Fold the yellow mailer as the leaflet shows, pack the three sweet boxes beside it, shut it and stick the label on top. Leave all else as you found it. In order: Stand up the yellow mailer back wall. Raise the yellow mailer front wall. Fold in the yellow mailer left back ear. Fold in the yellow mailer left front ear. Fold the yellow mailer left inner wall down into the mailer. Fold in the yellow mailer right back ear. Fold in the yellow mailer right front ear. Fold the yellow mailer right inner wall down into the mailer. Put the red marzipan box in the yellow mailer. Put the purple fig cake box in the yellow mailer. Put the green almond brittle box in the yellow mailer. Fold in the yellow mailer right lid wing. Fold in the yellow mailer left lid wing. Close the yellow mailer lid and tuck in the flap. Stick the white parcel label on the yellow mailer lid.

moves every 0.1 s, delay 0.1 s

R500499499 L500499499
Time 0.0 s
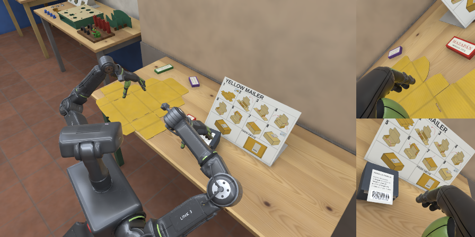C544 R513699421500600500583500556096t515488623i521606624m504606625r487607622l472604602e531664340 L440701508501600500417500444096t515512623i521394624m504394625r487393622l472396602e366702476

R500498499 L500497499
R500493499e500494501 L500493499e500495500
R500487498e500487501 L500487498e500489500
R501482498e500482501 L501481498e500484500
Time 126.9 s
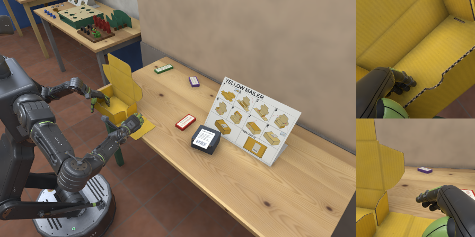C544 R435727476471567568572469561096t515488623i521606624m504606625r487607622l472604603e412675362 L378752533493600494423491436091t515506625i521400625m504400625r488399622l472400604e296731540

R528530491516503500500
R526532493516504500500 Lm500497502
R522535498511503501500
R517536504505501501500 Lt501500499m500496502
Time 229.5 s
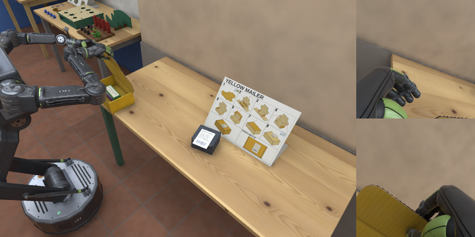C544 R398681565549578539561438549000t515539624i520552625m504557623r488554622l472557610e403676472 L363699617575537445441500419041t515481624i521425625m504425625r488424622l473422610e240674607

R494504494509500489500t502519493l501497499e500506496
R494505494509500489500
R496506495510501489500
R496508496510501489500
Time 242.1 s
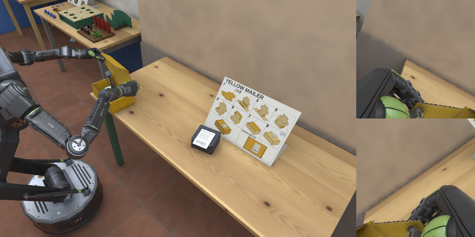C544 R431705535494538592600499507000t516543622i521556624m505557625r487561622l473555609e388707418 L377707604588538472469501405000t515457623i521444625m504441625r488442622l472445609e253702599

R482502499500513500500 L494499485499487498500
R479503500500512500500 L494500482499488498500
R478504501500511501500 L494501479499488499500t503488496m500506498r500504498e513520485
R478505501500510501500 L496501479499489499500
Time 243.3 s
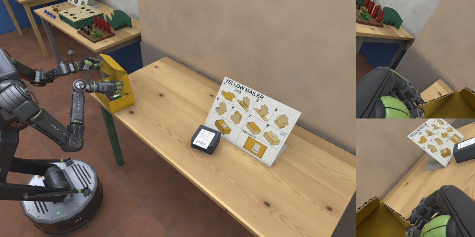C544 R413706539543537582588500453000t519542622i521557624m505556624r488556621l473555609e366732446 L376709586590538522523500403000t515457624i521444625m504443624r487444621l472445609e276726576

R482511503496505502500t498511495m500496498r500499500e488505513 L498508483499494503500
R479520494494501504500e488506496 L488516483498498506500t502486494i499511496m501501499r500501500
R481522492494499504500e490505490 L486517486498500507500
R485521494494498503500 L490517490498501506500
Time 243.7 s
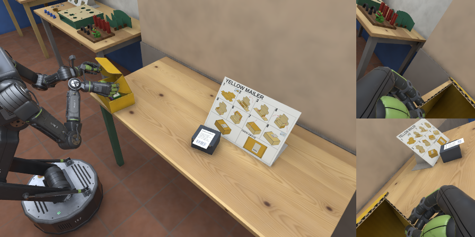C544 R407711538549543576584500446000t519542622i521558624m504556624r488555621l473555609e361734452 L374714580586543528532500405000t516458624i521444625m504445623r487445621l472445609e281728569

R489521496495498503500t496510496i499491498m500496499r500499500 L493517493499501505500e493503499
R492519497496498503500t497507497i500493498m500497499e488505493 L494515494499501504500e493502500
R495514499t499503499i500498499m500499500r500500499 L497510496499501503500
R497507501498499502500t500499500i500501500m500502500r500502500l500501500
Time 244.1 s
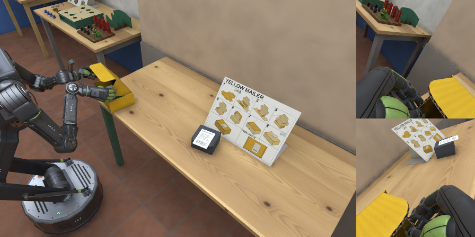C544 R403719535547548574584500446000t519542622i521558625m504555624r488554621l473555609e357736449 L370722577583549527531500405000t516458624i521443625m505445623r487445621l472445609e277730568

Rt500497500i500504500m500504500r500504500l500504500 L501500498
R499501503t500495500i500505500m500506500r500506501l500506500
Rt498490501i500507500m500508501r500509501l500508500
Rt497490502i500507500r500508501l500508500
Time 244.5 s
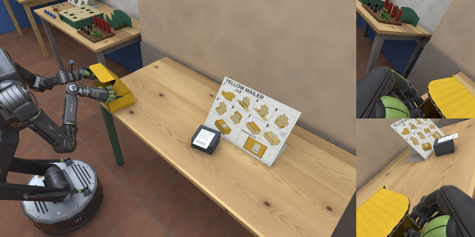C544 R403720535546550573584501446008t519538622i521564625m504560624r488559621l473559609e355737448 L370722577583549527531500405000t516458624i522443625m505445623r487445621l472445609e277730568

Rt497492502i500506501m500504501l499508500
Rt497496501m500502500
Rt498498500i500500501m500502500
Ri500495500
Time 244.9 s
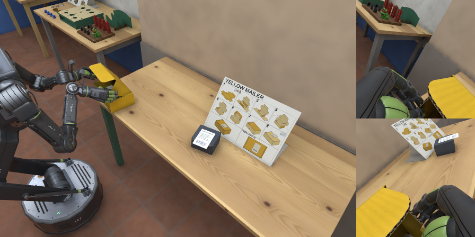C544 R402720536546550573585501447024t516529624i521571626m504566625r488566622l472568609e356737449 L370722577583549527531500405000t516458624i522443625m505445623r487445621l472445609e277730568

hold
Rt500499500i500495499
Ri500495499m500499500
hold
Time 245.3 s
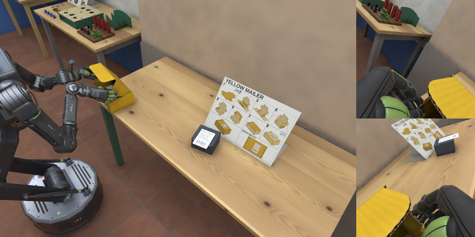C544 R403720536546550573585501447024t515528624i521568626m504567625r488566622l472569609e356737449 L370722577583549527531500405000t516458624i522443625m505445623r487445621l472445609e277730568

Ri500495499
R493498494
R482497484i499495499
R484495478
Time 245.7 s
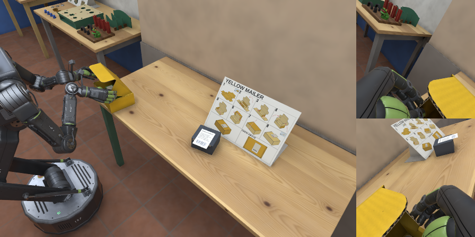C544 R401720534546550573585500447023t515528624i521566626m504566625r488566622l472569609e355737448 L370722577583549527531500405000t516458624i522443625m505445623r487445621l472445609e277730568

R500494477 Lt500486494r500501500
R513494477e510496478
R517494478i500502500e513494478
R518490482497497499500t500487500i501515500m500512500r500511500l500511500
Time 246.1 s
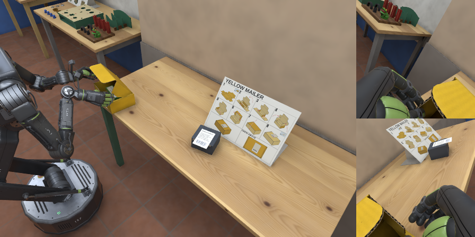C544 R401718524546550573585500447021t515528624i520563625m504566625r488566622l472569609e354737440 L370722577583549527531500405000t516458624i522443625m505444623r487446621l472445609e277730568

R518483489492493497500t500480500i501523500m500517500r500519500l500517501
R519477493488490495500i500519500m500517500
R519476495487489495500t500490500i500510500m500510500r500511499l501507500
R518476497487489495500l501504499e534480495
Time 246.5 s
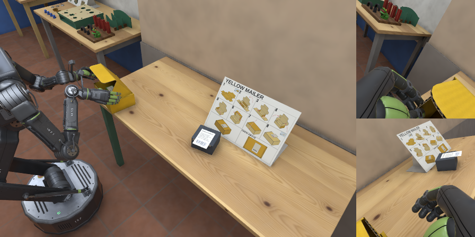C544 R409711519540557571590490458058t515510624i521584625m504583625r488583622l472585610e364732434 L370722577583549527531500405000t516458624i522443625m505444623r487446621l472445609e277730568

R515475499488489496500e533478497
R511474502488489496500
R505472507487489495500
R498474513487489495500
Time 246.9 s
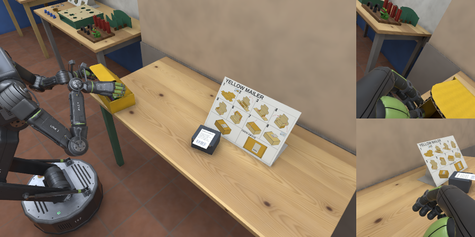C544 R415700519533568565594477477062t515508624i521585625m504585625r488586621l473588609e378723433 L370722577583549527531500405000t516458624i522443625m505444623r487446621l472445609e277730568

R492477518487489495500
R489480521487489495500
R487483523488489496500
R485487524488489496500e514482530
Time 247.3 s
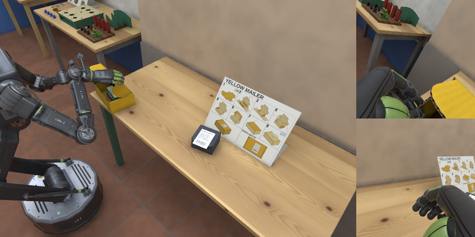C544 R412691527528578556594467499062t515508624i521585625m504585625r488586621l473588609e388715444 L370722577583549527531500405000t516458624i522443625m505444623r487446621l472445609e277730568

R484490525488489495500e512482528
R483493526488489495500e508483528 Lt500487495r500501500
R482495526487489496500
R482497525487489496500
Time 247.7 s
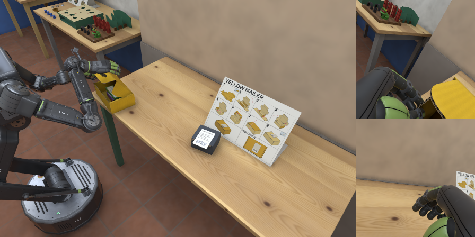C544 R405688538526586544590462521062t515508624i521585625m504585625r488586621l473588609e393707457 L370722577583549527531500405000t516458624i522444625m505444623r487447621l472445609e277730568

R482499525488489496500
R482499525488489495500
R482499526488489495500
R482499525488489496500
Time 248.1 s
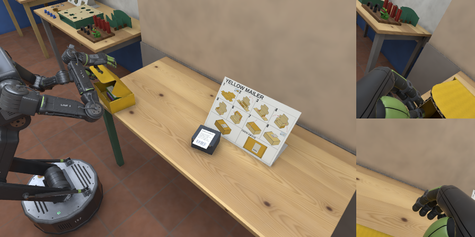C544 R397688550526592531582463543062t515508624i521585625m504585625r488586621l473588609e394701469 L370722577583549527531500405000t516458624i522444625m505444623r487447621l472445609e277730568

R482499524489490496500
R482499522493493497500e498485521
R483500521e500483517
R487504515e501486510 Lt500493498i499506498
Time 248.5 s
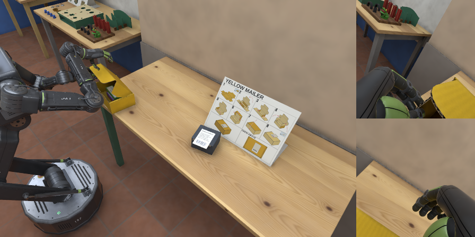C544 R389688560527594521574466558062t515508624i521585625m504585625r488586621l473588609e392695480 L370722577583549527531500405000t516458624i522444625m505444623r487447621l472445609e277730568

R494511505499500501500e504492499 Lt500499500i500500501
R499516499499500502500e504499493 Lt500502500i500498500m500498500r500498500l500498500
R500517497499500503500e502505493 Lt500504499i500496499m500495500r500495500l500495500
R499513497 L493499494t500512500i500491499m500489501r500491500l500489500
